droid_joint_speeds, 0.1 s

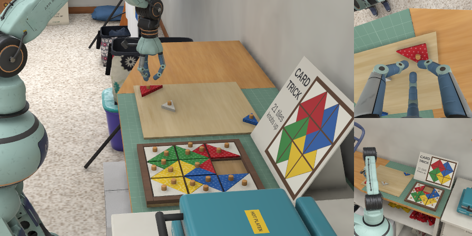R joints -38 42 85 -5 49 -4, 450 351 74, 0 -1 -100, 70 71 -1, 23, tips 0 -19 146, 17 10 147, -17 10 147. Torso joints 307. Base. Camera 249 -1655 842, 14 90 -42, 99 -14 2

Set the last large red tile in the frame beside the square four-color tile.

[-0.05, 0.08, -0.13, 0.00, 0.05, 0.04, 0.84, 0.000, 0.000, 0.000, 0.000, 0.000, 0.000, 0.000, 0.000, 0.000, 0.000, 0.000, 0.000, 0.00]
